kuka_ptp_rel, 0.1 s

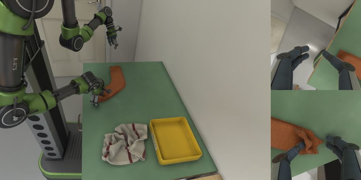R joints -48 -30 113 23 -44 146, 228 -9 869, 2 6 -100, -33 -94 -6, 55, tips 0 -36 145, 12 35 146, -12 35 147. L joints 62 -12 117 39 -112 70, 287 462 967, 12 16 -98, 54 -84 -7, 35, tips 0 27 145, 12 -26 146, -12 -25 146. Torso joints 768. Base. Camera 334 -711 1664, 11 71 -70, 99 -3 12

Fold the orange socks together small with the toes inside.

R: PTP_REL {A1 -0.21, A2 0.12, A3 -0.07, A4 -0.20, A5 0.03, A6 0.31}
R: GRIP(45.5)
R: SET_thumb({thumb_x 0.0, thumb_y 1.0, thumb_z 0.0})
R: SET_middle({middle_x 0.0, middle_y -1.0, middle_z 0.0})
L: GRIP(35.2)
